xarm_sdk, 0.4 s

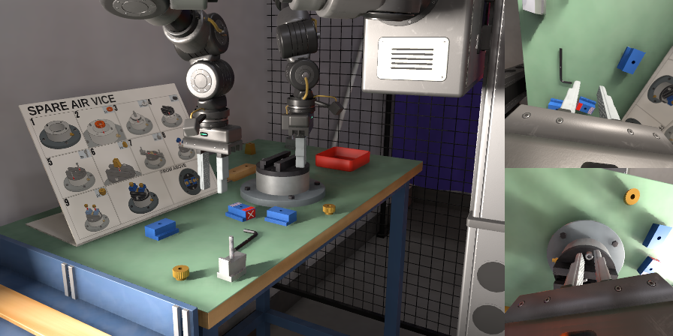R 335 -25 91, 0 0 -100, -28 96 0, 19. L 395 270 107, 1 0 -100, 99 -10 1, 32. Base. Camera -156 1120 427, 46 -84 -27, -88 -47 -2
right.set_servo_cartesian([334.7, -25.1, 90.9, 180.0, 0.1, -163.6])
right.set_gripper_position(150)
left.set_servo_cartesian([395.5, 269.8, 107.3, 179.7, -0.2, 84.2])
left.set_gripper_position(251)
base.move(0.0, 0.0, 0.0)

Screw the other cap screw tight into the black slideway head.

right.set_servo_cartesian([335.3, -25.3, 90.8, 180.0, 0.1, -163.7])
right.set_gripper_position(3)
left.set_servo_cartesian([395.6, 269.7, 107.1, 179.7, -0.2, 84.2])
